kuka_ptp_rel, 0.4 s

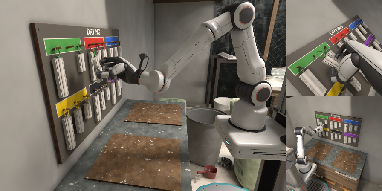R joints -18 18 114 65 -72 62, 796 95 1245, 97 25 -6, 25 -92 30, 25, tips 23 35 155, 24 98 156, 9 64 89, -14 61 80, -31 59 72. Torso joints 537. Base. Camera 505 857 1382, 9 -94 -32, -100 -9 -1

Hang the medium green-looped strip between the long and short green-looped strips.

PTP_REL {A1 -7.16, A2 8.32, A3 -16.42, A4 25.84, A5 -7.78, A6 -4.94}
GRIP(10.0)
